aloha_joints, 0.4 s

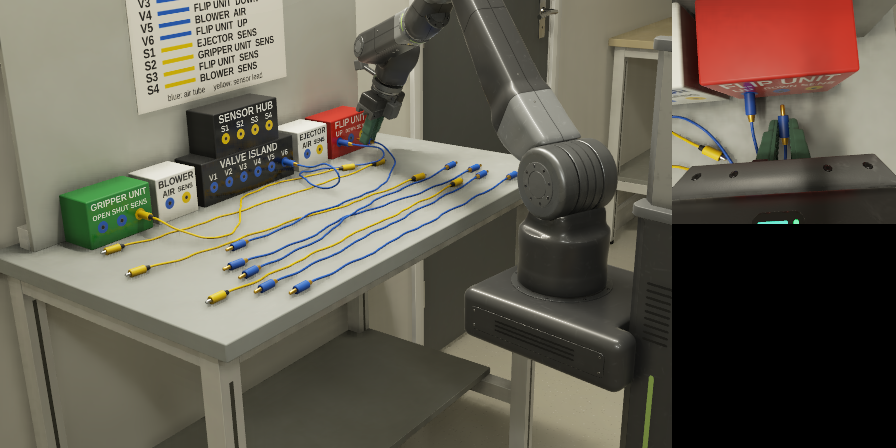R joints 15 53 58 13 48 -31, 737 -215 44, 40 6 -91, 14 -99 0, 12. Torso joints 406. Base. Camera -733 1213 589, 70 -63 -35, -68 -73 -4
[0.271, 0.918, 1.013, 0.224, 0.838, -0.533, 0.11, 0.406, 0.000, 0.000, 0.000]

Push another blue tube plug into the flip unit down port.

[0.260, 0.957, 0.934, 0.209, 0.885, -0.515, 0.00, 0.406, 0.000, 0.000, 0.000]
